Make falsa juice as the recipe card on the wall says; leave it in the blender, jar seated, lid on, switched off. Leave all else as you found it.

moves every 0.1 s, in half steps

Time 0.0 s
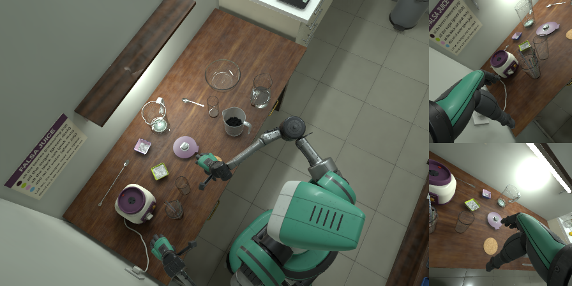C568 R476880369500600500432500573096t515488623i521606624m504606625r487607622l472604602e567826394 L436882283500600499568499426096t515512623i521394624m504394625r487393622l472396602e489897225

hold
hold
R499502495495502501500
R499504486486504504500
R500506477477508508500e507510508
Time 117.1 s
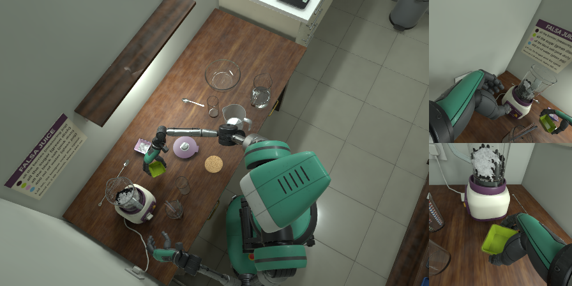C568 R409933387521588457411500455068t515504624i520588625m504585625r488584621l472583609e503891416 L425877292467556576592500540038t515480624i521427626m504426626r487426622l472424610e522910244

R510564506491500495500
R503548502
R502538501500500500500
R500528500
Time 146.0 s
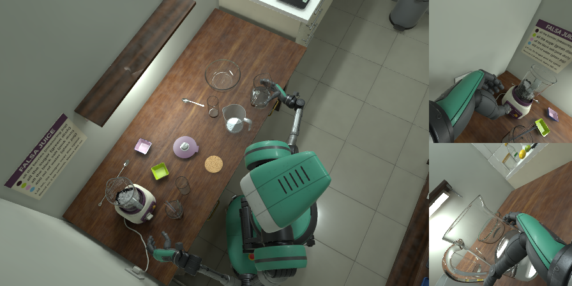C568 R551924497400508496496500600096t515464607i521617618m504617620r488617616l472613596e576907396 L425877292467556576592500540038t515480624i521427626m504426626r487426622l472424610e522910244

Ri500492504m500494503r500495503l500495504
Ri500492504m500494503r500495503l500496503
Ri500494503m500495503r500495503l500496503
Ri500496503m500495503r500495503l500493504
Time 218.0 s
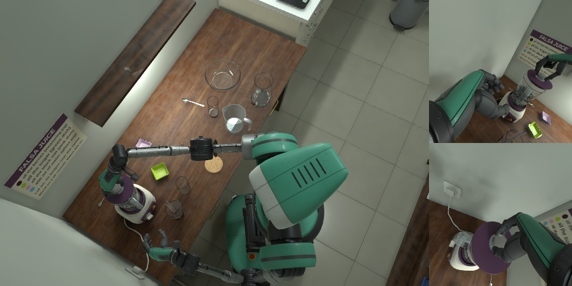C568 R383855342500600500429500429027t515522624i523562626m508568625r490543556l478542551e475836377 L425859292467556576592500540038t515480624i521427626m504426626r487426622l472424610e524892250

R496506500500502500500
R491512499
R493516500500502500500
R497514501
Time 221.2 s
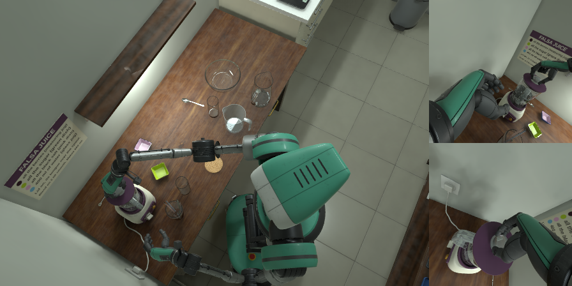C568 R382864342497600500429498430026t515522624i522559625m505567624r490543556l478542551e475841377 L426859292467556576592501540038t515480624i521427626m504426626r487426622l472424610e525892250

hold
hold
hold
hold
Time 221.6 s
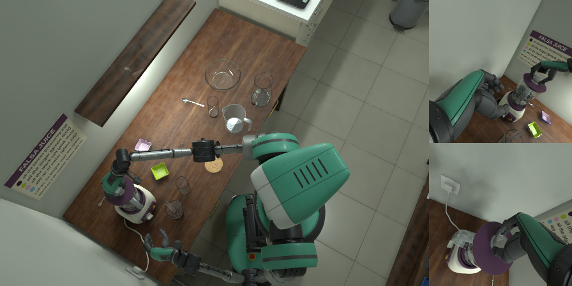C568 R382864342497600500429498430026t515522624i522559625m505567624r490543556l478542551e475841377 L426859292467555576592501540038t515480624i521427626m504426626r487426622l472424610e525892250

hold
hold
hold
hold
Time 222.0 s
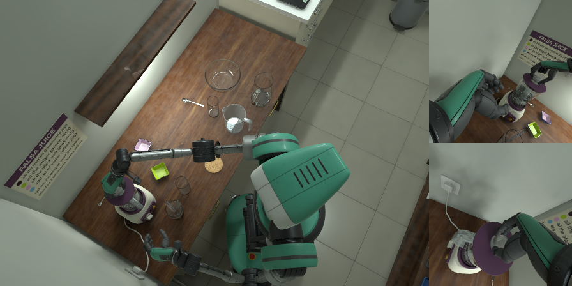C568 R382864342497600500429498430026t515522624i522559625m505567624r490543556l478542551e475841377 L426859292467555576592501540038t515480624i521427626m504426626r487426622l472424610e525892250

hold
hold
hold
hold
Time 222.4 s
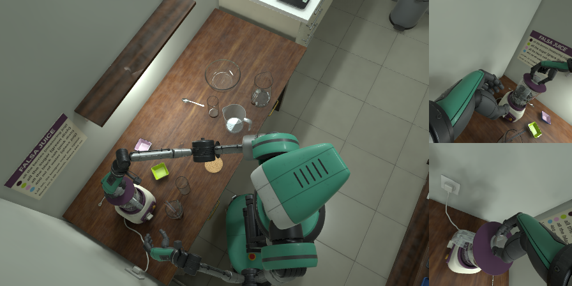C568 R382864342497600500429498430026t515522624i522559625m505567624r490543556l478542551e475841377 L426859292467555576592501540038t515480624i521427626m504426626r487426622l472424610e525892250

hold
hold
hold
hold
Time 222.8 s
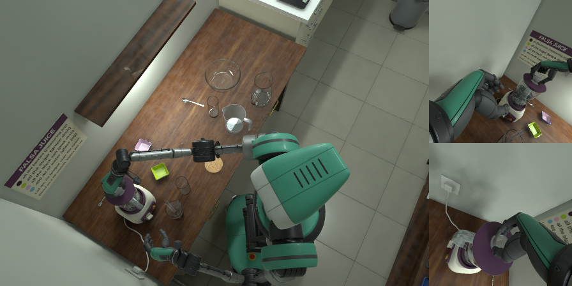C568 R382864342497600500429498430026t515522624i522559625m505567624r490543556l478542551e475841377 L426859292467555576592501540038t515480624i521427626m504426626r487426622l472424610e525892250

hold
hold
hold
hold
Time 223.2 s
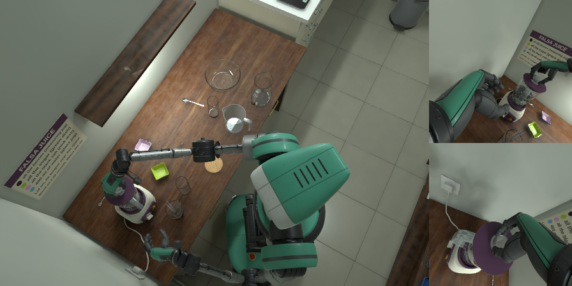C568 R382864342497600500429498430026t515522624i522559625m505567624r490543556l478542551e475841377 L426859292467555576592501540038t515480624i521427626m504426626r487426622l472424610e524892250

hold
hold
hold
hold
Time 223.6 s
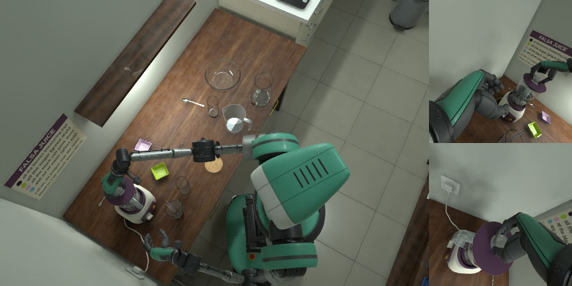C568 R382864342498600500429498430026t515522624i522559625m505567624r490543556l478542551e475841377 L426859292467555576592501540038t515480624i521427626m504426626r487426622l472424610e524892250

hold
hold
hold
hold
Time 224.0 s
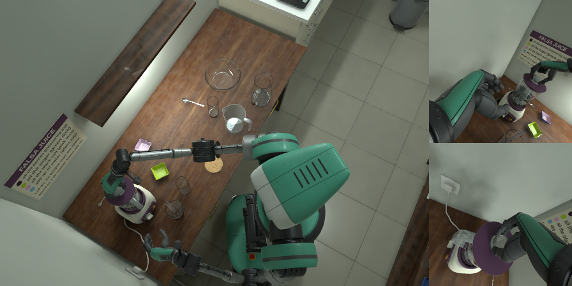C568 R382864342498600500429498430026t515522624i522559625m505567624r490543556l478542551e475841377 L426859292467555576592501540038t515480624i521427626m504426626r487426622l472424610e524892250

hold
Lt506497501i500495500m500499500
Lt531482497i501475498m500486503r500494501l500499499
Lt549462484i503453489m500459501r499479502l498492499
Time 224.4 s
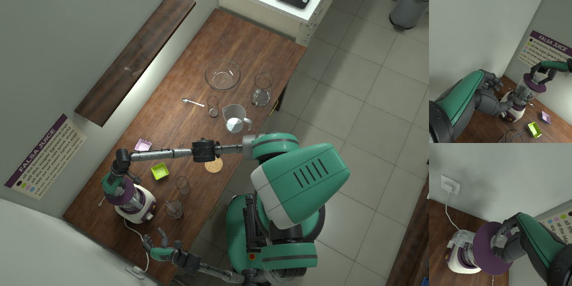C568 R382864342497600500429498430026t515522624i522559625m505567624r490543556l478542551e475841377 L426859292467556576592501540041t536470624i522410625m503417628r487422622l472424609e524892250

Lt544444467i504446479m500439488r497450492l493475493
Lt515438456i504457474m501445479r495440477l490465486
Lt488451464i503478483m501468482r497461480l492467482
Lt487475482m501487490r499484488
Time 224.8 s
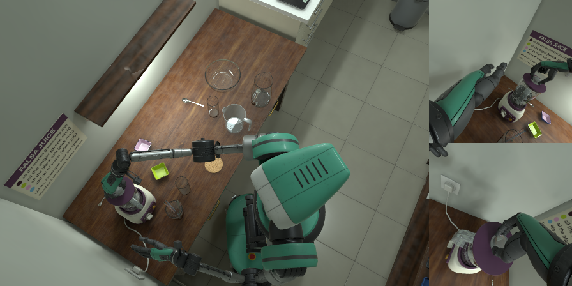C568 R382864342498600500429498430026t515522624i522559625m505567624r490543556l478542551e475841377 L426859292467555576592501540029t562401578i526359600m504354609r483362604l462384593e524892250

Lt494493495i501500501m500495495r499493494l499492493
Lt497504507i501509509m500526515r500508506l499499498
Lt492512514i502516514m500582511r503558519l502525513
Lt483518516i502524517m501603471r507598492l511568506
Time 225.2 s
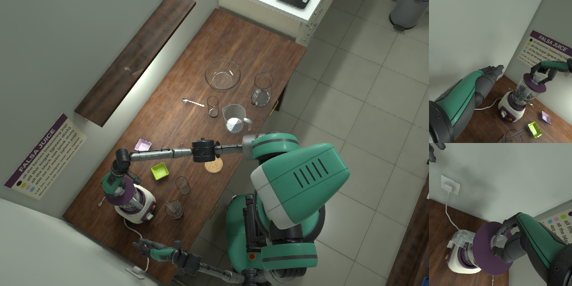C568 R382864342498600500429498430026t515522624i522559625m505567624r490543556l478542551e475841377 L426859292467555576592501540010t555403584i528368608m504388625r484379615l462387595e524892250

Lt478518511i502516510m501573443r507585450l516577473
Lt482510504i501511506r505541440l511550453
Lt491506502i500508504r501506464l507515464
Lt498503500m500500493l503500487
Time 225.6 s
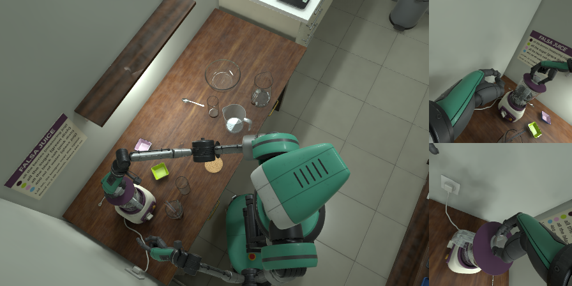C568 R382864342497600500429498430026t515522624i522559625m505567624r490543556l478542551e475841377 L426859292467555576592501540000t532420594i529388621m505461568r490462560l477463559e524892250

Lt500503501m500499495l501499495
L492508502500500496500t500502500l501500498
L489526503505500491500t500501500l500500498e504498486
L487550506509500484500l500500498e511498476
